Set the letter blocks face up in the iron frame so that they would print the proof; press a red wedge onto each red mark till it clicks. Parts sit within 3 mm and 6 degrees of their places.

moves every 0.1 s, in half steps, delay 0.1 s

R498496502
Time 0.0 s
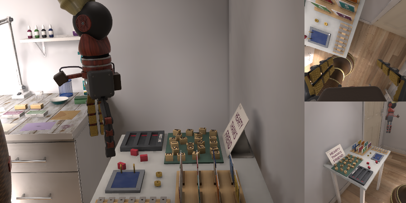C516 R466582453499600500530500405132e404432475

B502503500
B508511500
B517522500
B525533501
B532542501
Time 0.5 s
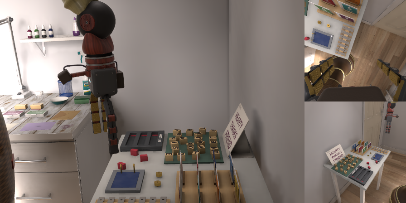C516 R469582459499600501530501405132e405432480

B537548501
B540552500
B541553501
B539551501
B535546501
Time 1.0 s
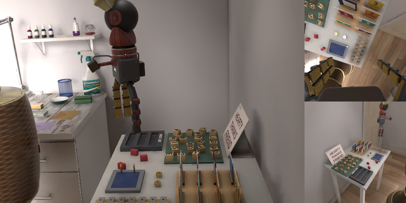C516 R480582490499600500531500405132e416432508

B529539500
B522529500
B514517501
hold
hold
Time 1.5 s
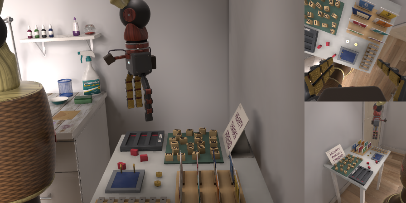C516 R486582509499600500531500405132e423432528

hold
hold
hold
hold
hold
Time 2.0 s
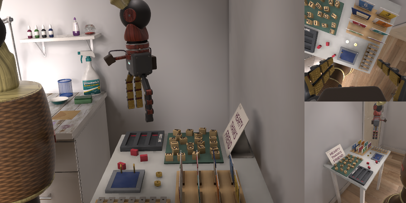C516 R486582508499600500531500405132e423432529

hold
R506498523500504500500
R517498552500508500500
R529500585500512498500
R536500604500514498500
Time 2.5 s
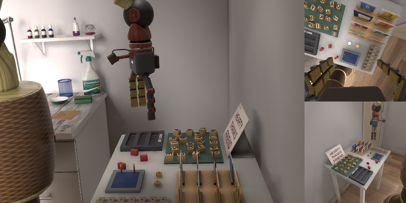C516 R489582514499600500527500404132e424432531

R539500613500516498500
R539500613500516498500
R539500611502516498500
R539500611502516498500
R539500611502516498500
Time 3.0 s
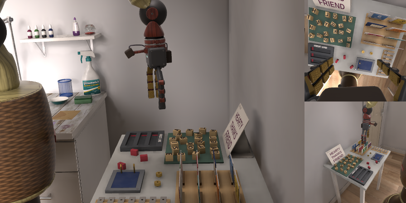C516 R499583541500600499513499401132e430435544

R539500611502516498500
R539500611502516500500
R541500611502516498500
R539500609502516498500
R537500600504514499500
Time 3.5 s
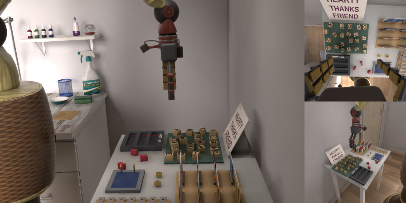C516 R510584569500600499499499400132e436439557

R528500580504512499500
R518500556502508498500
R509498528
hold
R498496498502500500500
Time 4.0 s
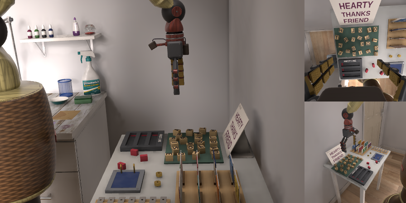C516 R516585585500600499491499400132e440444566

hold
hold
R498502498
R498514498e510524502
R498532498e510540502
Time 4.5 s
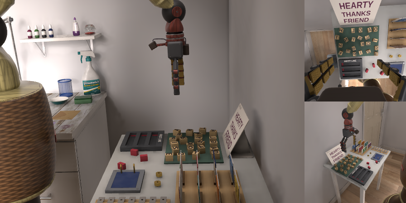C516 R516585585500600500491500400132e440444566

R496550497e512554502
R498546498e512554502
R498540498e510550502
R500534498e508546501
R498534498e508546501
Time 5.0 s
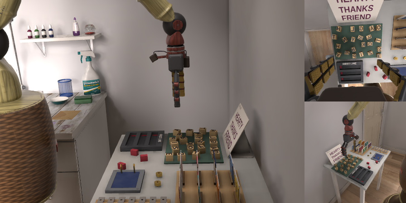C516 R516597585500600500491500400132e441454566

R498530500e506544501
R498518500e502536500
hold
hold
hold
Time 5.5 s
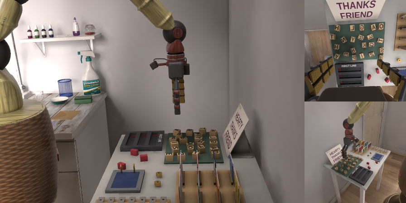C516 R516602585500600500491500400132e440462566

hold
hold
R517502507500504500460
R537504519500508500460
R561510531500512500460
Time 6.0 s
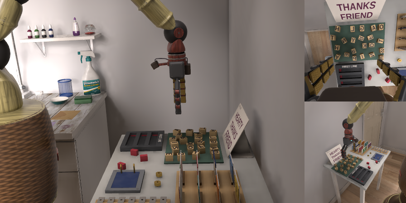C516 R518603586500600500489500401132e441462567

R576514540500516500500
R586516544500516500500
R586518544502516498460
R582530541502518498460
R574544538500518498460
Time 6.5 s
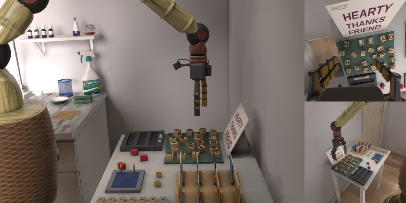C516 R538607596499600500476499403107e454476572

R556560528500516498460
R539566519501514496460
R519556507503510496460
R506536501503508496460
R501516496500504498460
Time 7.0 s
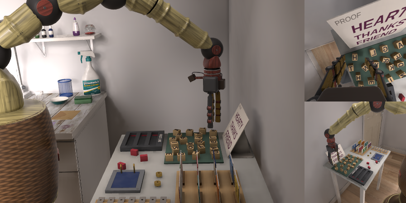C516 R550622602499600499464499407061e464496577

R496504497500502498468
hold
hold
hold
hold
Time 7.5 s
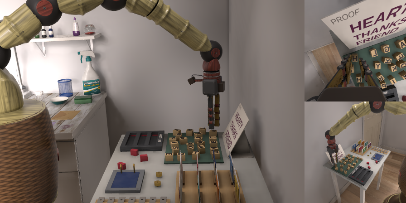C516 R549624602500600500462500407024e464497577

hold
R499494496
R499492496
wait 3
R498508500500500502500
R500516502
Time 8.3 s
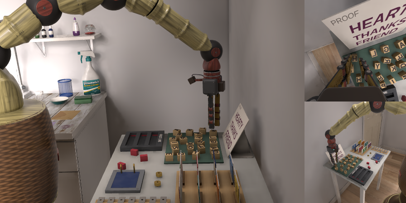C516 R550623602500600500462500407024e464497577

R498522502
R498518500
R496514497
R498508498
hold
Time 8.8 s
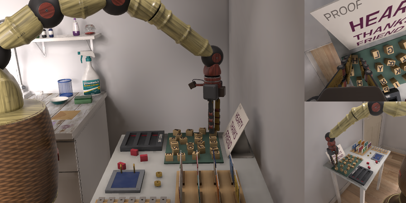C516 R549629602498600499462499407024e466501577

hold
R498496498500500500493
hold
hold
hold
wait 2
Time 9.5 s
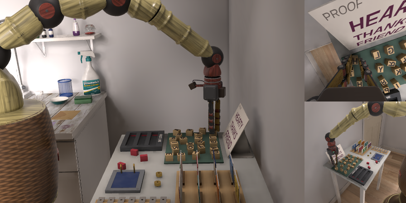C516 R550629602498600499462499407020e466501577

hold
R498488498
R498476500
R498462500
R494456497
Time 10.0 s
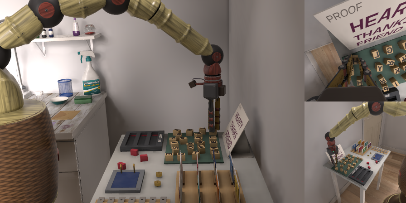C516 R550627602499600499462499407019e465500577

R475456489500496500500
R453460481500492500500
R425470474500488500500
R406482467500488500500
R395490463500486500500
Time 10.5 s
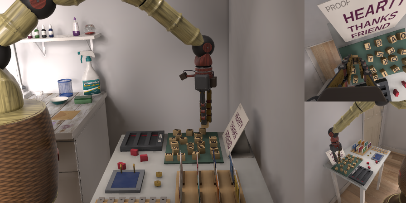C516 R539618599499600499468499405019e459487575

R395494463500486500500
R397496463500486502500
R397498463500486502500
R397498463500486502500
R397498465500486502500
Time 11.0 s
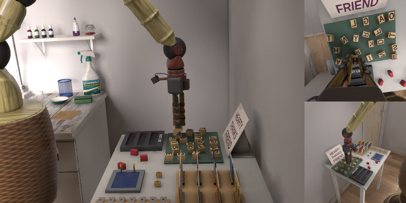C516 R513617590500600500480500402019e447471571

R400502466500486502500
R408508469500488502500
R431516475500490502500
R458518484500492502500
R481514493
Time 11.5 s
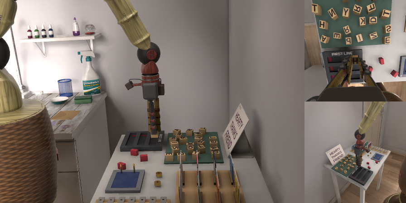C516 R491620583500600500490500400019e437462568

R492504497
hold
hold
hold
R498508500
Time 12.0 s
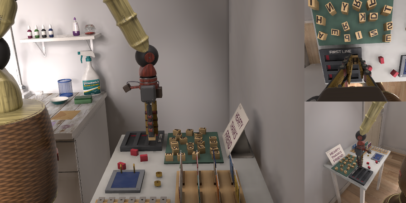C516 R490621582499600500492500400019e437463568

R498520502
R498526502
R498522500
R499516496
R497510493
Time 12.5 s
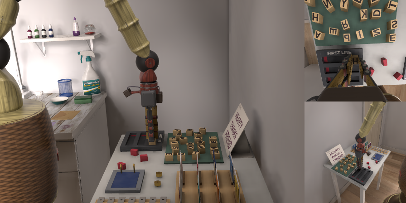C516 R490627583499600500492499400019e440466569

R499504494
R499502496500500498504
hold
hold
hold
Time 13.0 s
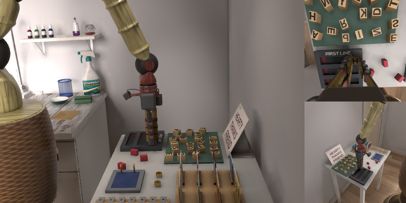C516 R490628582500600500492500400021e440468569

hold
hold
R500482498
R502466500500502500506
R517452509500506500500
R535454521500510500500
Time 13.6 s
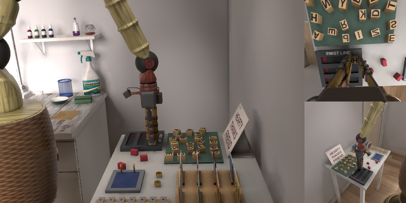C516 R490626582500600500491500400027e439466568

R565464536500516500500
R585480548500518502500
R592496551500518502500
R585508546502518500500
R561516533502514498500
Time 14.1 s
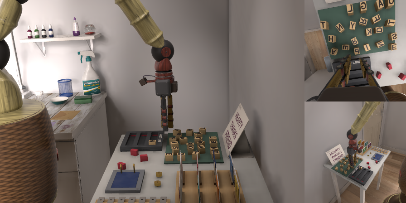C516 R506619592499600499479499402030e443469572

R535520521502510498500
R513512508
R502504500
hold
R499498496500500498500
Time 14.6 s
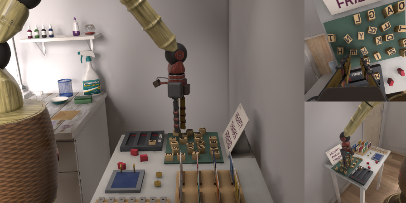C516 R516623597499600500471499404030e449476575

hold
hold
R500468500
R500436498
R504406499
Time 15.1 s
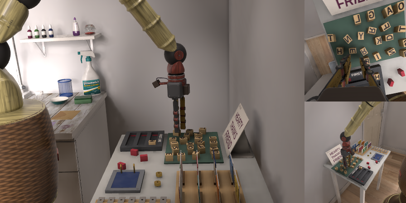C516 R515622597499600500471499404030e448475575

R503402494
R516406493
R528420489
R537450486
R537480486
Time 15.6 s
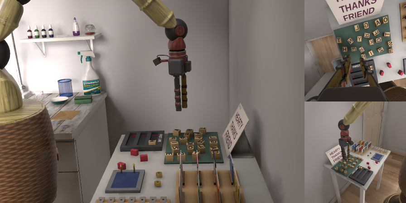C516 R519600596500600500471500404030e441464571

R524498490
R509498496
hold
hold
hold
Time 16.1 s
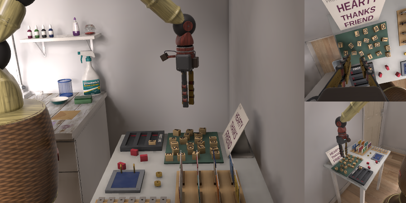C516 R524598594499600500471500404030e443465571

R489502480500498500494
R481506458500494500500
R468512431500492500500
R462514416500490498500
R456518405500488500500
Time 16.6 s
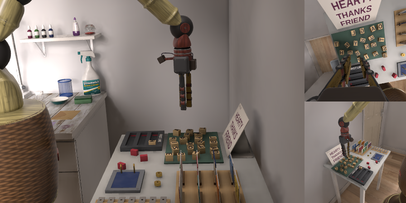C516 R521599587500600500474500403030e442463567

R459518403498488500500
R458522405498488502500
R459528409498488502500
R461538414500488500500
R463550422498488500500
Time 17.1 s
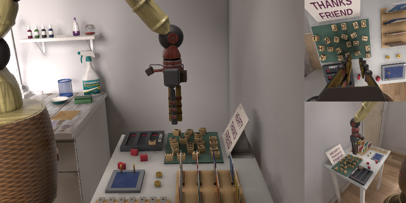C516 R510606564500600500485500401024e439460556

R471562438498490500500
R481566458498490500500
R490556478498492500500
R495538493498494500500
R496518499
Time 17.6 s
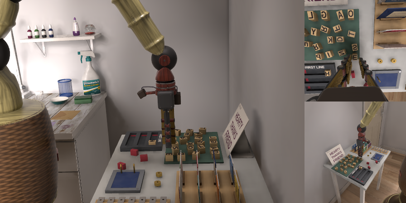C516 R504621550499600500494500400024e443466549

hold
hold
hold
hold
hold
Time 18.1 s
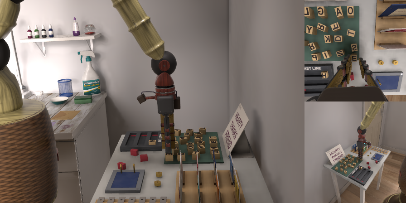C516 R504623550500600499495499400024e445468549

hold
R498496502
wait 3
R499468504500500500506
R501438504
R503408505
R504402501
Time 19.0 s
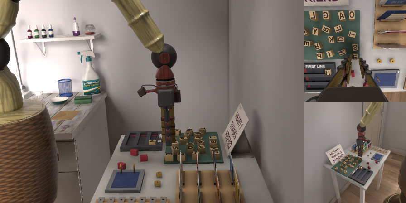C516 R505616551500600499495499400024e442464550

R518402499
R531418499
R537452499
R537480499
R525496498
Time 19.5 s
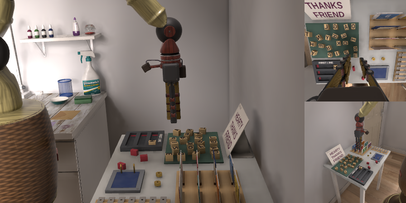C516 R511598551500600499495499400030e435455550

hold
hold
hold
hold
R486514501500500500494
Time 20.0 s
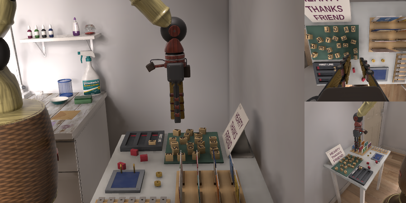C516 R513598551500600499495499400030e436457549

R471534501
R459560501
R459574501
R467586502
R482582501
